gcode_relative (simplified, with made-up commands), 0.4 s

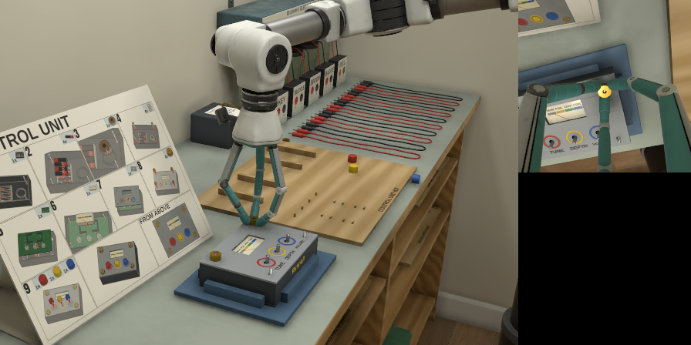R 504 131 67, 0 0 -100, -70 -71 0, 11, tips 0 -11 199, 10 5 198, -12 6 199. Base. Camera 45 1179 616, 37 -85 -37, -91 -41 5

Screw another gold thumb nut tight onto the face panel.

G91 G1 X-0.2 Y0.1 Z0.1 A0.0 B0.0 C-51.1 S0.0
M100 (middle) -0.2 -1.0 -0.3
